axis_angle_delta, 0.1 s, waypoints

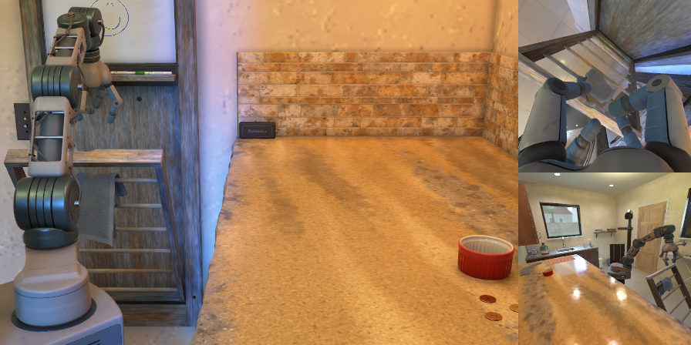R 448 472 1203, 13 17 -98, 61 -79 -5, 67, tips 0 -43 157, 20 0 125, 0 43 158, -20 0 125. Camera -441 -1071 1526, 67 69 -27, 71 -70 0

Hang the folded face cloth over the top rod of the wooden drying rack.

position: 0.4 -0.5 1.6; rotation: 0.72 -0.67 -0.17 2.3; gripper: 6.7; thumb: 0.0 0.0 0.0; index: 0.0 0.0 0.0; middle: 0.0 0.0 0.0; ring: 0.0 0.0 0.0
